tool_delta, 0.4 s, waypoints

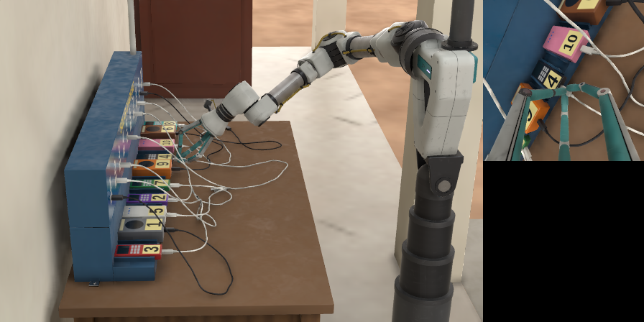R -193 995 2290, -68 72 11, 73 69 2, 4, tips 0 1 195, 10 7 199, -9 8 199. Base. Camera 1052, 0 40 91, 100 0 0

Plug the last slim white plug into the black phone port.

R500499502501500500508t500499501i471491487m528489487 B500500500
